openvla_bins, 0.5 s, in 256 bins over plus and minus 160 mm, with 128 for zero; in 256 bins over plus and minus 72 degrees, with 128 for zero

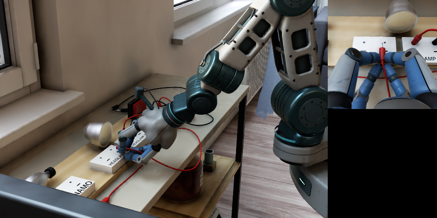R -88 105 1140, -66 53 53, 74 31 60, 15, tips 0 -19 157, 19 0 158, 0 15 155, -15 0 155. Base. Camera 576, 0 -93 -37

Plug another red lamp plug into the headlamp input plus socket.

125 116 125 122 127 110 19 128 128 128 128 128 128 128 128 128 128 128 128 128 128 128
